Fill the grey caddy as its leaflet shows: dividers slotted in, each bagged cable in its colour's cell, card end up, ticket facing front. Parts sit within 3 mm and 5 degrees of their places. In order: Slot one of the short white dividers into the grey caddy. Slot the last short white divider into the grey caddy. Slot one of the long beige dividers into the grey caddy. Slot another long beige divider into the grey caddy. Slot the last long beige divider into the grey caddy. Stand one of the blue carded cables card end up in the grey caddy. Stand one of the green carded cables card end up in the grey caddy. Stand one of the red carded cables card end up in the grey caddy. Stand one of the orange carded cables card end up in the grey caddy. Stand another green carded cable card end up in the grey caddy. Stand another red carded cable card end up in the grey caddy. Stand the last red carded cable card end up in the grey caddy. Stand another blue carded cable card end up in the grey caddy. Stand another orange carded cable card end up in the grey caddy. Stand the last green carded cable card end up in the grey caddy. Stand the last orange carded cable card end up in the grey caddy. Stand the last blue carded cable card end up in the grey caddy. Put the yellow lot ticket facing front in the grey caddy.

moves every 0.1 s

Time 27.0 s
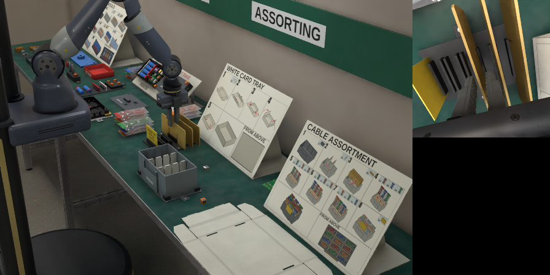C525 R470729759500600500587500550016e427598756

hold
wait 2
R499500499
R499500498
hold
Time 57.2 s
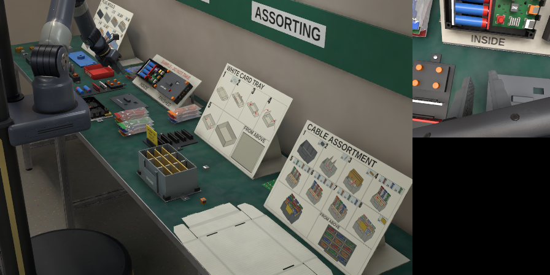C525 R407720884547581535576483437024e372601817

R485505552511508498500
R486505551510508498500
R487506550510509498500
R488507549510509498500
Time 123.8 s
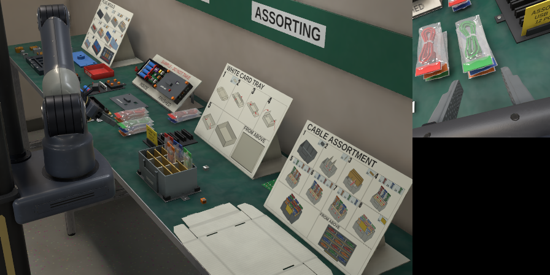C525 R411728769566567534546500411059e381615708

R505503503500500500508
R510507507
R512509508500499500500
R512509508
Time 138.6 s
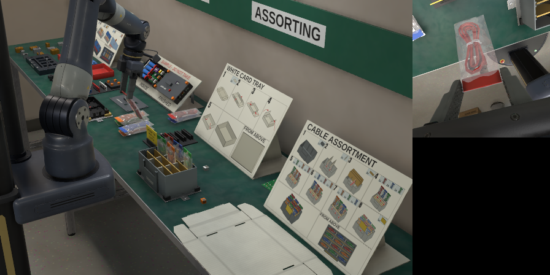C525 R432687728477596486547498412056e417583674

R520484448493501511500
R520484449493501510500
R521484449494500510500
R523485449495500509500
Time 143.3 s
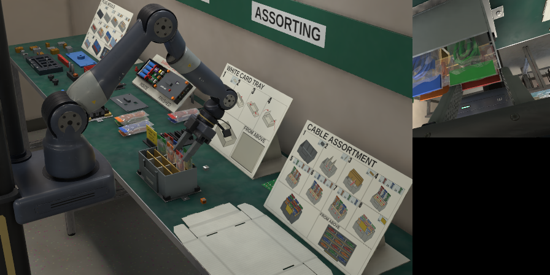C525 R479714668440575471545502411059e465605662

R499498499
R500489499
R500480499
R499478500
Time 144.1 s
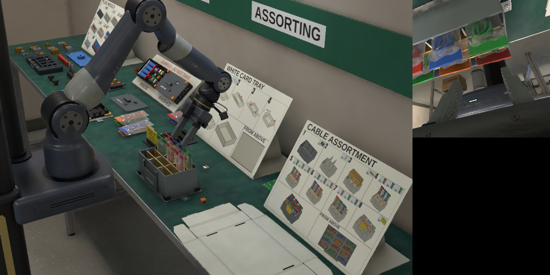C525 R478705674446580474545501411059e457598663

R490503549506500485500
R489505552507500485500
R490506553507499484500
R491506553507499483500
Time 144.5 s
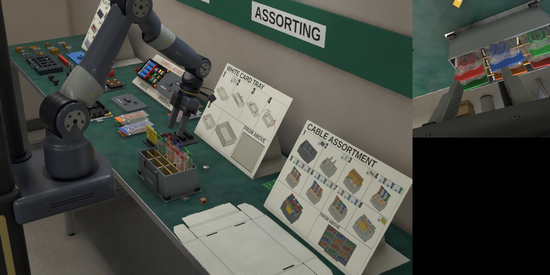C525 R474707700469593482546498411059e447594671

R492507551508499484500
R493509552508499483500
R493510552508500483500
R493511551509499483500
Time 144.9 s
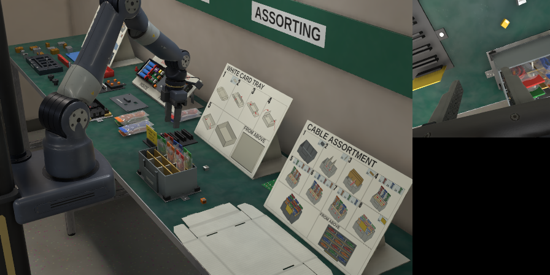C525 R471711723493599492546496411059e438593679

R493511550509499483500
R493512550509499483500
R493512549510500483500
R493513549510500484500
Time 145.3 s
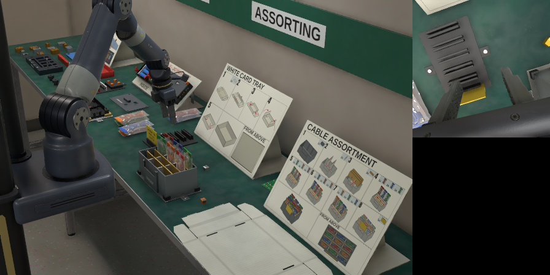C525 R468717746519598505546496411059e431597689

R492514551510499484500
R492514550510500484500
R491514550510500483500
R491513550510500484500
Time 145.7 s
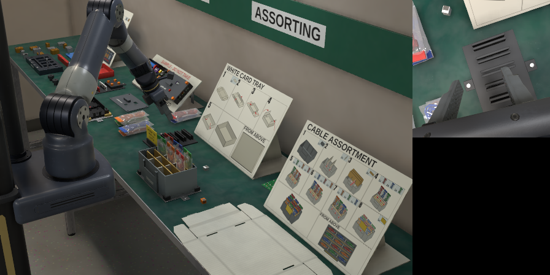C525 R464723768541589518546497411059e423607701

R490513551510500485500
R490512550510500485500
R490512550509500486500
R490510546508501487500
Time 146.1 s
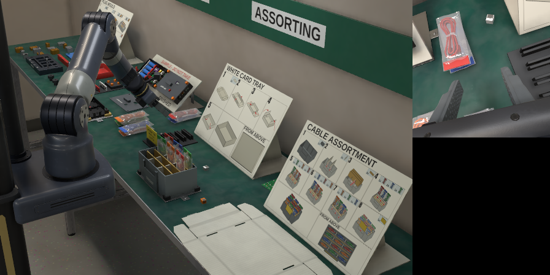C525 R459728790558576528545499411059e415622713

R492509540507501488500
R497508528505500491500
R503506514503500495500
R505503505502500497500
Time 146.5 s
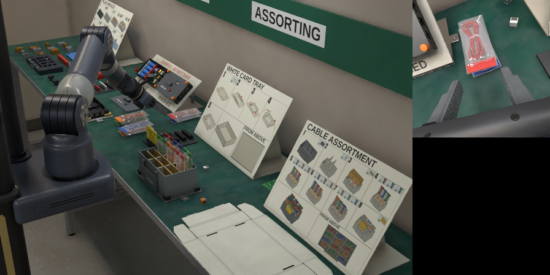C525 R458732801566567532544500410059e411635719

hold
hold
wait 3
R501499498
hold
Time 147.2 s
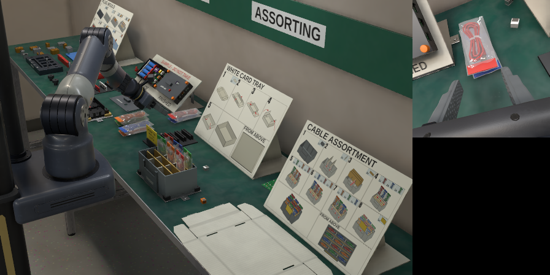C525 R459732801567567533544500410059e411636719

hold
hold
R506504502500499500508
R512510504
R514513505
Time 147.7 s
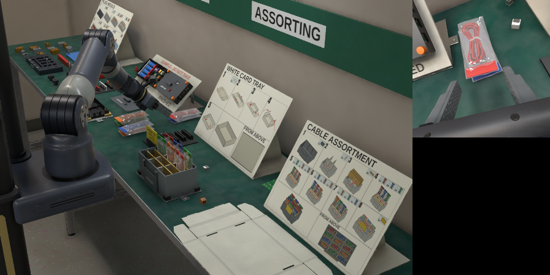C525 R462734802567567533545500411067e413639720

R512512506
R511511505
R510510504
R506505502
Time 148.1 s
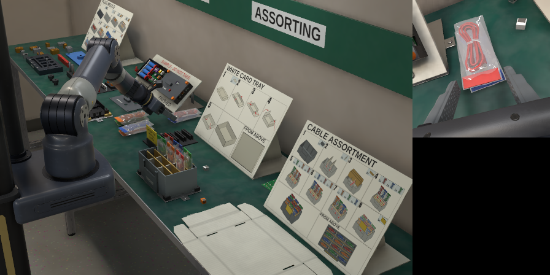C525 R467740805567567533545500411067e416646721

hold
hold
hold
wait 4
R499499499500499500487
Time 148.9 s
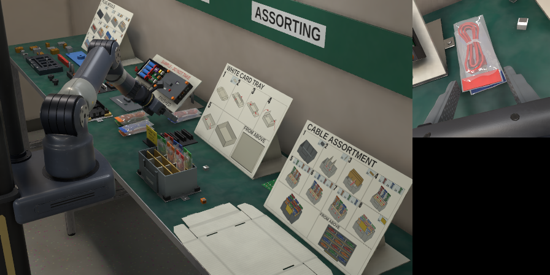C525 R467740805567567533545500411067e416647721

hold
R500498499
hold
hold
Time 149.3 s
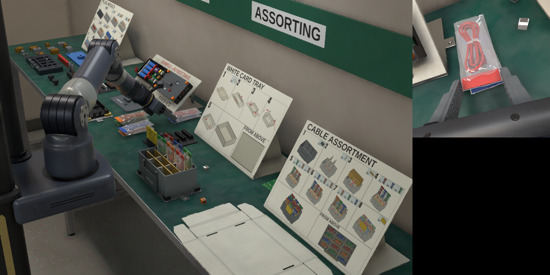C525 R467740805566567534546500411056e416647721

R500499499500500500497
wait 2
R499487498500500502500
R498475497498501505500
R497466492495501510500
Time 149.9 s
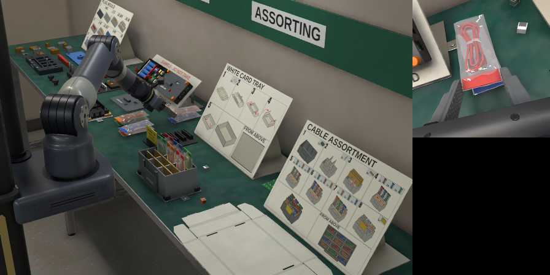C525 R467735805564570533545500411056e416642720

R494466485493500514500
R492465479493500516500
R489467474492500517500
R487469470492500518500
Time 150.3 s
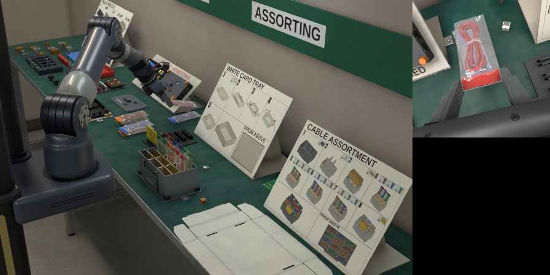C525 R463720797546585524545501411056e419624713

R486470466492500518500
R484471462493500518500
R483472458493500518500
R482472454492500518500
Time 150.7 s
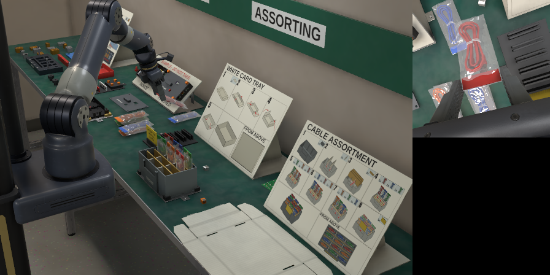C525 R457710784525595516545504411056e422608703

R482473452492500518500
R482475451493500517500
R482475449493500517500
R483476447493500516500
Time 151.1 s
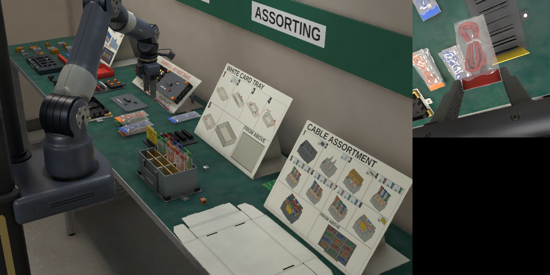C525 R448697760496600505544506410056e423595690

R485478448493499515500
R486480447493499514500
R487480446493499513500
R489481445493499513500
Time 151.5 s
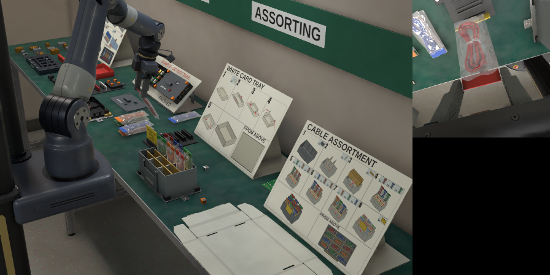C525 R443689741478597497544508410056e423586677

R492482445493499512500
R495483443492499512500
R498484444492499511500
R504486444492499511500
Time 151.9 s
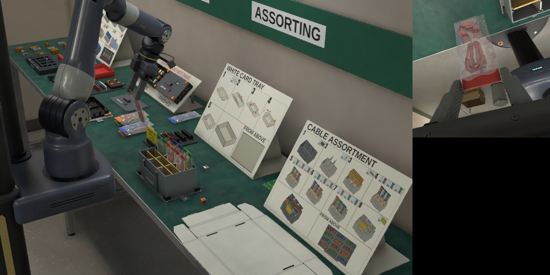C525 R439681715459590487544507410056e423580665

R509487444492499510500
R516490447492499510500
R524493450492499509500
R533500456492499508500
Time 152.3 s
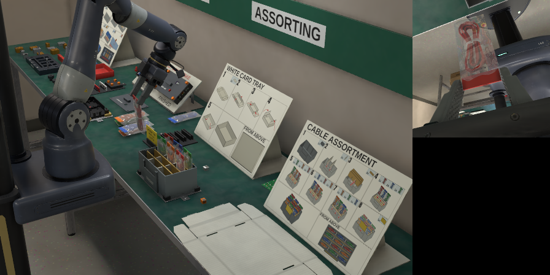C525 R445677692446581477544504410056e427579658

R539506463493499507500
R541517474495499505500
R538526483496499503500
R526529490497499502500
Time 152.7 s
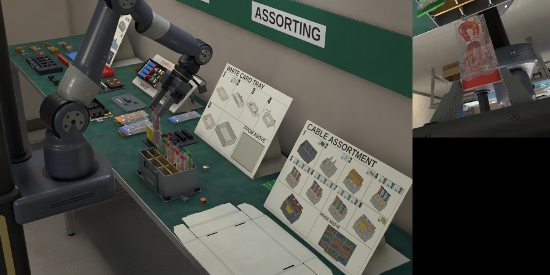C525 R462683680440575471544501410056e442586661

R512526495
R503516498
hold
hold
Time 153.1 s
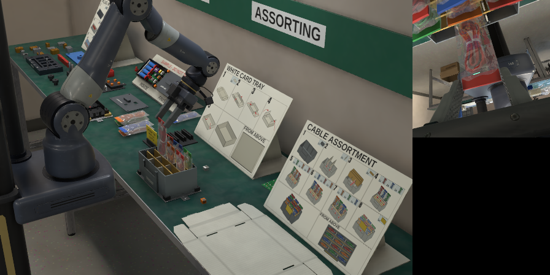C525 R465690679439574470545501411056e448590663

R500500499
hold
R499504499500500499500
R499508499
R499513499
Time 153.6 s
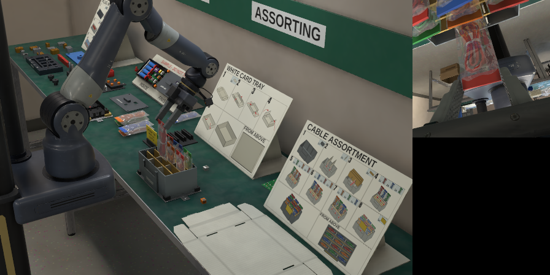C525 R465692679440574470545500411056e448591664

R499518499
R499523499
R500527499
R500527499
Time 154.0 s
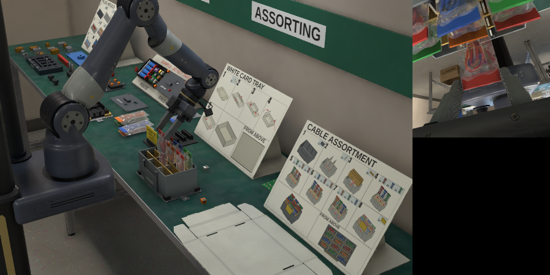C525 R465702679440574470545500411056e453596667

R500524499
R499520500
R499516500
R500511499501500499500
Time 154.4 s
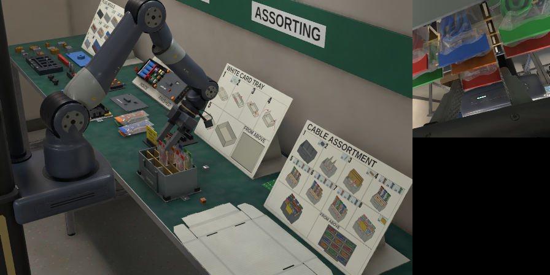C525 R465712679440574470545500411056e457601669

R500506499
R499503499
hold
hold
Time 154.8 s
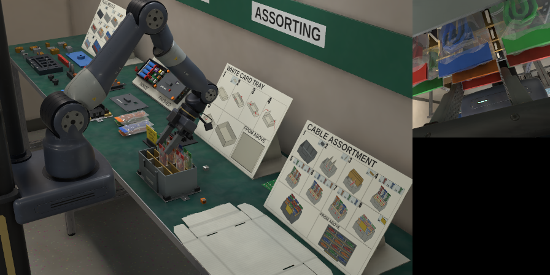C525 R465714679441575470545500411056e457602670

hold
R500499499500500500503
hold
hold
hold
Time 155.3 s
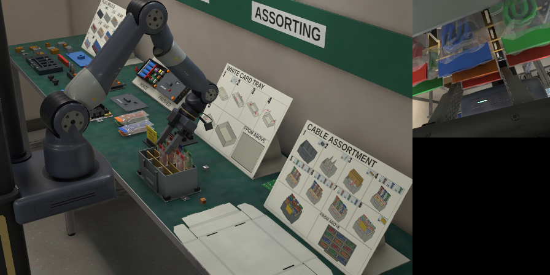C525 R465714679441575470545500411059e457602670

R499494499
R499484499
R499478500
R499478501501500499500
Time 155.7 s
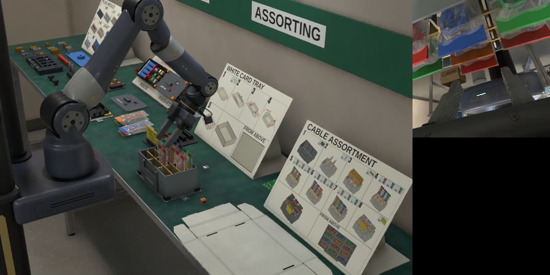C525 R465707679441575470545500411059e455598668

R495484509502500496500
R487491521504500491500
R480495532506500487500
R477497538507500484500
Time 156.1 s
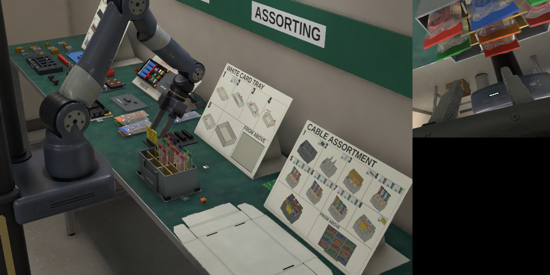C525 R459703691453585476545499411059e445591668

R476498539507500482500
R476498538506500482500
R476499537506500482500
R477501534507499482500
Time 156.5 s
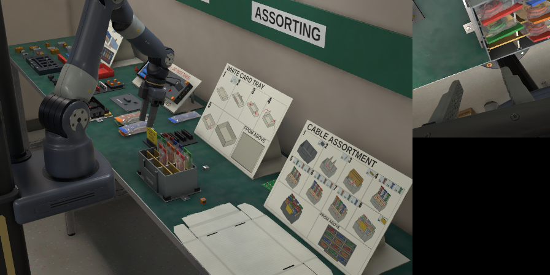C525 R448703708479596483545494411059e429585671

R476502533508499482500
R477503532507499483500
R477505532508498483500
R477507531508497483500
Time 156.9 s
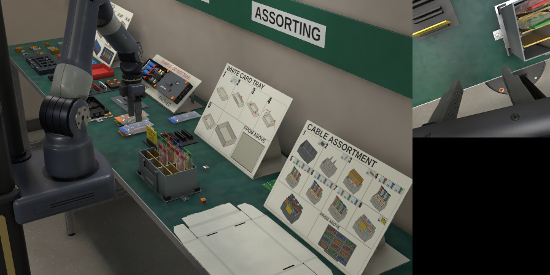C525 R438705723506600494546492411059e417582674

R476509531509497483500
R476511531510497484500
R476514531511496484500
R477516531511496484500
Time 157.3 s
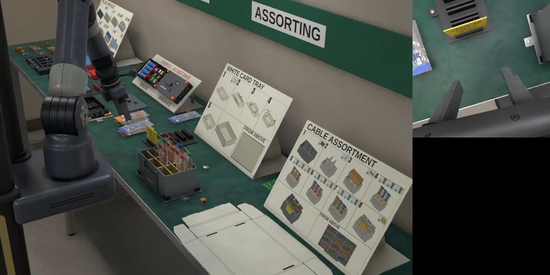C525 R428711737531595509549492413059e406585681

R478519532511496485500
R478521533512496486500
R478523535513496487500
R479525537514496487500
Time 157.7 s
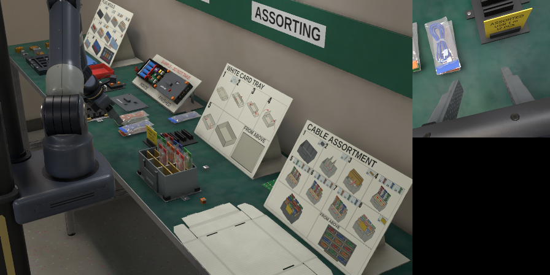C525 R417720753549583527553497415059e395595694

R481526538513497486500
R485524536512498487500
R491520530509498489500
R500514518506499493500
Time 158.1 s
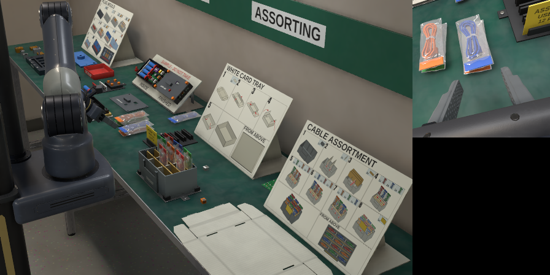C525 R411730767561569540556499417059e384612707

R505508509
R504502503501500499500
hold
hold
hold
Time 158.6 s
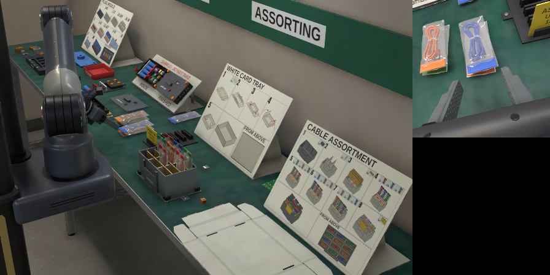C525 R412732769562567541555500417059e383616709

hold
R502500499
hold
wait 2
R506505503500499500508
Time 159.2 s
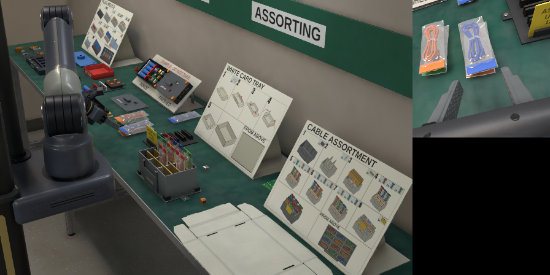C525 R413732769562567541555500417059e384616709

R512511506
R513514508500499500500
R512513507
R511511507
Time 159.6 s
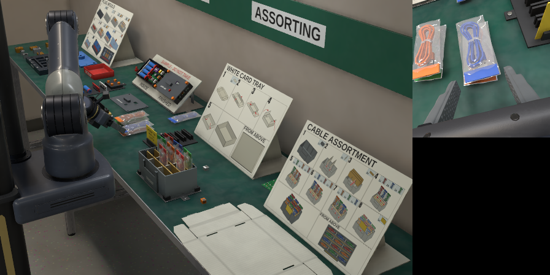C525 R418738772561567542556500417067e387621713

R510510506
R506505503
R502502500
hold
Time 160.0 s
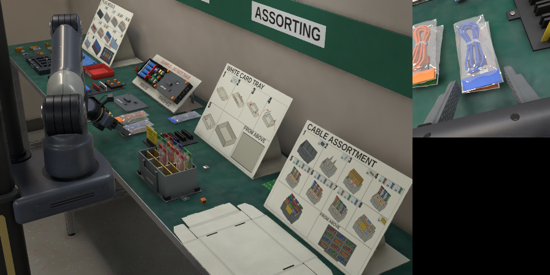C525 R421741774561567542557500418067e389624715

R500499499
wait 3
R499499499
hold
hold
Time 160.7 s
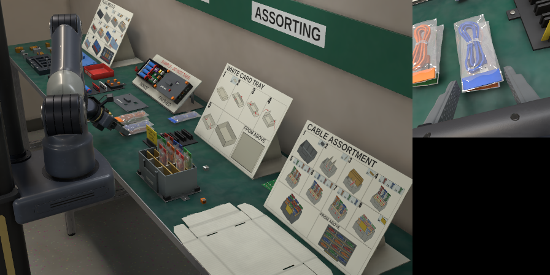C525 R420740774561567542557500418067e389624714

hold
R501499499500500500487
hold
hold
hold
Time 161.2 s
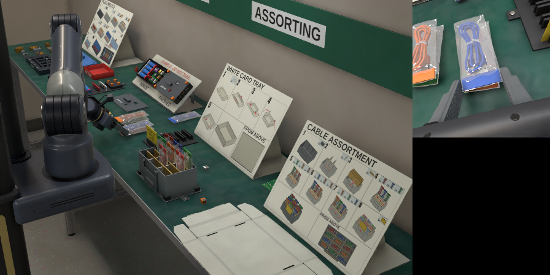C525 R421740774561567542557500418056e389624714

hold
R500500499501500500497
hold
hold
R500486499499500502500
